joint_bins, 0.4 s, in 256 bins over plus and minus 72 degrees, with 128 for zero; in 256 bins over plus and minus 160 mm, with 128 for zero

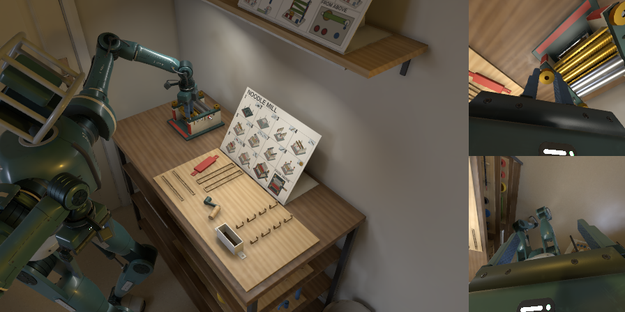R joints 129 70 -90 129 -55 109 -100, 281 -266 1114, -1 0 -100, -26 -97 0, 110. L joints 19 116 -45 96 -65 66 157, 287 594 933, 0 -1 -100, 17 99 -1, 27. Torso joints 361. Base. Camera 684 -722 1854, -11 75 -65, 99 14 0

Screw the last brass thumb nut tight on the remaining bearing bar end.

128 128 128 128 128 128 128 255 127 128 128 129 127 127 129 2 128 128 128 128
